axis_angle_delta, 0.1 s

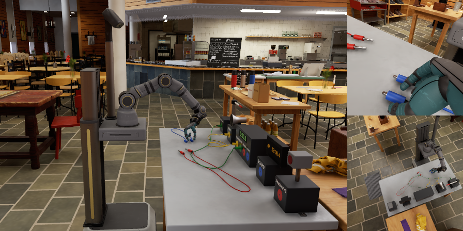R 458 -89 17, 14 -56 -82, -97 -25 0, 15, tips 13 20 105, 13 59 106, 5 37 62. Base. Camera 203 -1855 588, 8 97 -23, 100 -8 2

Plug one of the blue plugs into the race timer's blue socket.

position: 0.0 -0.1 -0.6; rotation: 0.07 -0.98 -0.19 0.2; thumb: 0.0 0.0 0.0; index: 0.0 0.1 0.0; middle: 0.0 0.0 0.0
base: 0.0 0.0 0.0
